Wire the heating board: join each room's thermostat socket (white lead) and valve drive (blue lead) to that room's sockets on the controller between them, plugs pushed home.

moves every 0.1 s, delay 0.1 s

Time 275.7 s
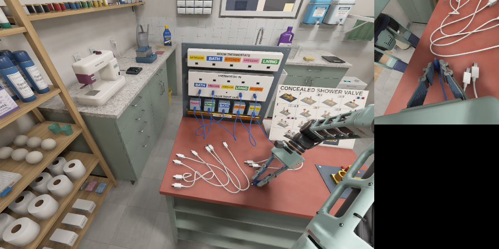C540 R578653344441577476462500592014e597541299

hold
hold
hold
hold
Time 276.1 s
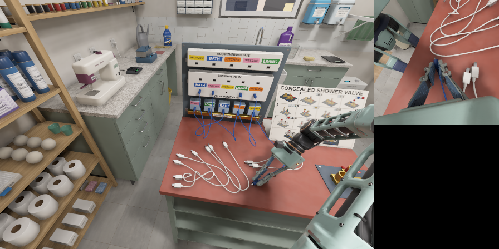C540 R578653344441577476462500592013e597541299

hold
R500485500
R499470503499501499500
R495465516498508496500
R491468531496516492500
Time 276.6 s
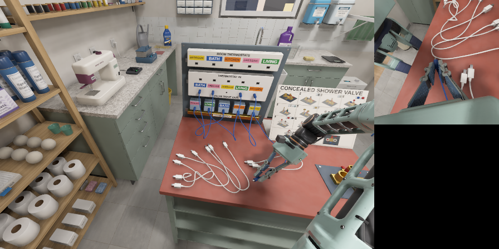C540 R577642347442578478467502594013e593535297

R488472539495522490500
R487475542495526490500
R488476540496529490500
R489476538497531491500
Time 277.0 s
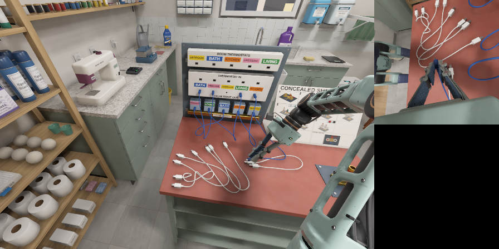C540 R571630366450586495512513598013e582527298

R489475535498532493500
R489475534498533494500
R489474532499534496500
R489474531501534498500
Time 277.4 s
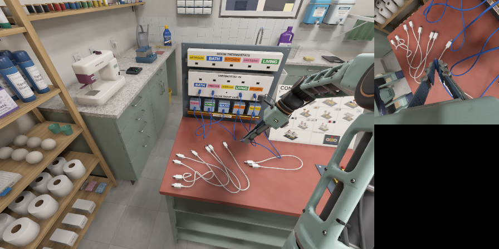C540 R567620379458590513553513584013e571519295

R490474531502534501500
R489474532503533503500
R489476534504532505500
R489478536504533507500
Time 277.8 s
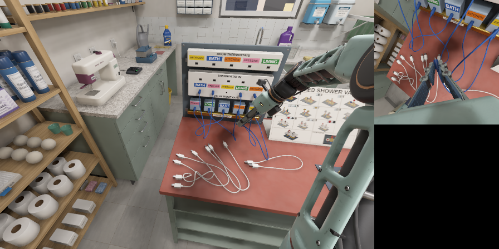C540 R562608393467587535587513548013e562514291

R488480538505532509500
R488481540506530510500
R488482542507528512500
R487483543507525513500
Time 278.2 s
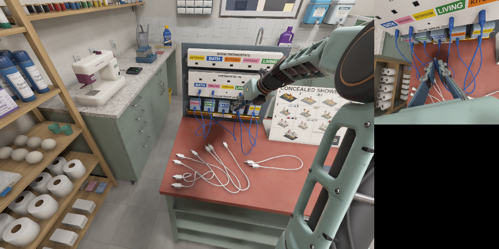C540 R557600411475579556596526506013e557513292

R489487541506520512500
R491491537505516510500
R496503529504510506500
R500512520502505503500
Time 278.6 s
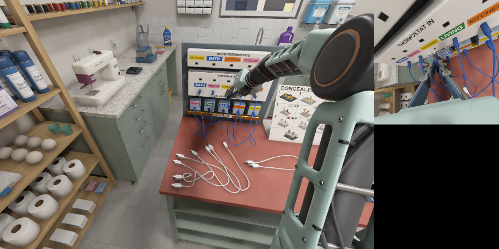C540 R553597427479572567590540485013e555516299

R501511511
hold
hold
hold
